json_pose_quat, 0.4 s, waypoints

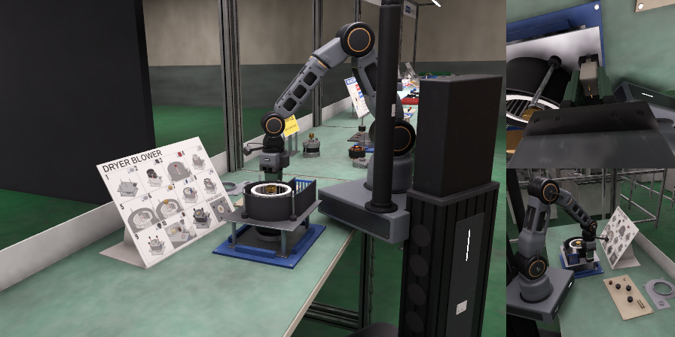R 231 328 139, 0 0 -100, 53 -85 -1, 23. Base. Camera -864 1072 550, 82 -50 -26, -53 -85 -3
{"arm": {"position": [0.231, 0.328, 0.139], "rotation": [0.003, -0.961, -0.277, 0.002], "gripper": 0.023}, "base": [0.000, 0.000, 0.000]}

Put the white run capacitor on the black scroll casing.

{"arm": {"position": [0.231, 0.329, 0.135], "rotation": [0.004, -0.962, -0.271, 0.001], "gripper": 0.033}}
